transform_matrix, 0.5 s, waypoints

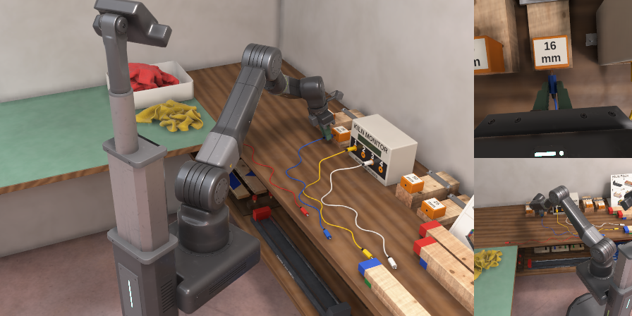R 799 88 862, 31 -14 -94, -40 -91 0, 14. Base. Camera -846 -958 1944, 63 57 -52, 67 -74 0
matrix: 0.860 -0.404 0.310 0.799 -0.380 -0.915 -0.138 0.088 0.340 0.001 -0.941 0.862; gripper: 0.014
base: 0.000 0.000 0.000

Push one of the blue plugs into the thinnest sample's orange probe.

matrix: 0.860 -0.404 0.311 0.818 -0.379 -0.915 -0.139 0.079 0.341 0.002 -0.940 0.863; gripper: 0.000
base: 0.000 0.000 0.001
